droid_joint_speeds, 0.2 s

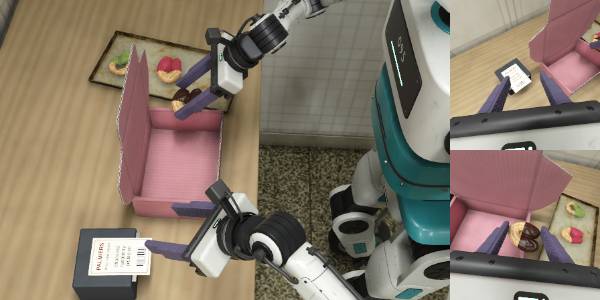R joints 40 30 -50 122 16 -97 -124, 527 -134 121, 67 0 -74, 0 -100 0, 75. L joints 43 66 -39 123 64 -56 18, 537 218 206, 65 -39 -64, -52 -86 0, 70. Torso joints 387. Base. Camera 443 661 1094, -1 -56 -83, -100 1 0

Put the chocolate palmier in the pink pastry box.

[0.26, -0.74, -0.20, -0.65, -0.32, -0.16, 0.11, 0.44, 0.00, 0.00, 0.00, 0.00, 0.00, -0.01, 0.00, 0.45, -0.001, 0.000, 0.000, 0.00]
